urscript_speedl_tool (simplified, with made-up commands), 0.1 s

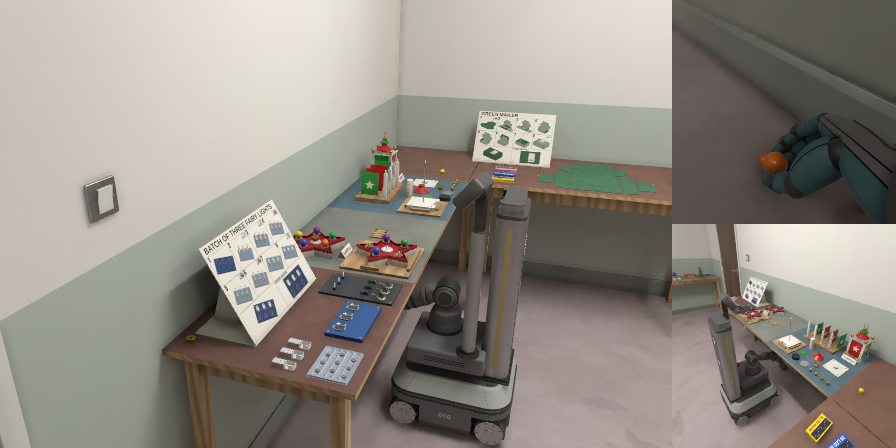R -54 1624 2056, -2 88 -47, -100 -3 -2, 18, tips 14 23 104, 20 55 105, 5 53 105. Base. Camera 1640, 0 37 93, 100 1 0

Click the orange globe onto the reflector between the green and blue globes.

speedl(in_tool([0.000, 0.000, 0.000, 0.00, 0.00, 0.00]), a=5)
rq_move(245)
set_thumb([0.000, 0.000, 0.000])
set_index([0.000, 0.000, 0.000])
set_middle([0.000, 0.000, 0.000])
set_base([0.000, 0.000, 0.00])
